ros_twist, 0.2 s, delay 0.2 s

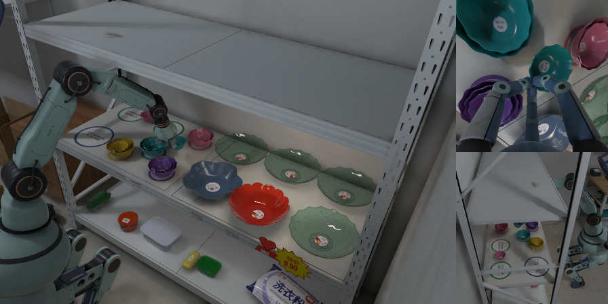R 572 -147 91, 34 3 -94, 55 -82 17, 0, tips 0 -6 146, 8 5 147, -6 4 145. Base. Camera -516 -1087 1070, 70 42 -58, 53 -85 4

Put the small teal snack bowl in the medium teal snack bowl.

twist: {linear: {x: -0.050, y: 0.149, z: 0.002}, angular: {x: -0.01, y: -0.02, z: 0.04}}
gripper: {position: 0.000}
thumb: {thumb_x: 0.000, thumb_y: 0.000, thumb_z: 0.000}
index: {index_x: 0.000, index_y: 0.000, index_z: 0.000}
middle: {middle_x: 0.000, middle_y: 0.000, middle_z: 0.000}
cmd_vel: {linear: {x: 0.000, y: 0.000}, angular: {z: 0.00}}
